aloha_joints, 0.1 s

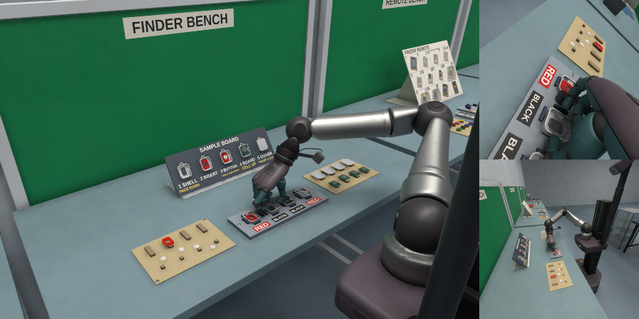R joints 60 70 91 110 -44 58 -50, 437 93 16, 0 0 -100, 0 100 0, 26, tips 17 18 106, 16 75 108, 6 44 74, -10 40 66, -21 39 60. Torso joints 525. Base. Camera -222 682 625, 72 -53 -46, -60 -80 -1
[1.046, 1.229, 1.594, 1.923, -0.761, 1.012, -0.869, 0.27, 0.017, 0.018, 0.106, 0.016, 0.075, 0.108, 0.006, 0.044, 0.074, -0.010, 0.040, 0.066, -0.021, 0.039, 0.060, 0.525, 0.000, 0.000, 0.000]

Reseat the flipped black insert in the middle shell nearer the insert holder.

[1.032, 1.225, 1.590, 1.923, -0.763, 1.001, -0.859, 0.27, 0.016, 0.019, 0.107, 0.016, 0.075, 0.108, 0.006, 0.044, 0.074, -0.010, 0.040, 0.066, -0.021, 0.039, 0.060, 0.525, 0.000, 0.000, 0.000]
